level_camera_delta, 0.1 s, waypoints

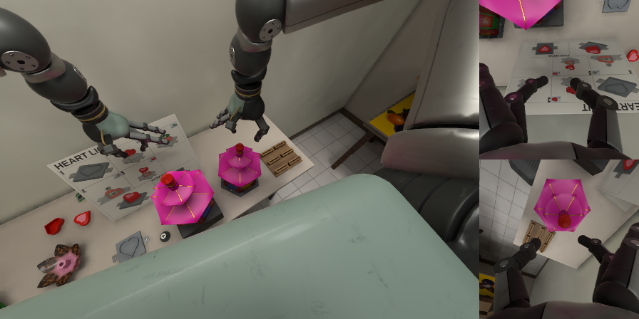R 18 392 321, -1 100 -1, -92 0 39, 60, tips 0 -39 145, 23 103 129, 0 39 146, -23 102 130. L -329 415 270, 1 100 0, -90 0 -44, 35, tips 0 27 145, 23 -103 129, 0 -26 147, -23 -102 129. Base. Head -20 60. Camera 1490, 0 87 50, 100 0 0

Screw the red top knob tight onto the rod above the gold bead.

R550480530500500500509t500495500i500500500m500504500r500501499 L502500500501499501499t500501500i500500500m500500500r500500500 B500500500 E501500
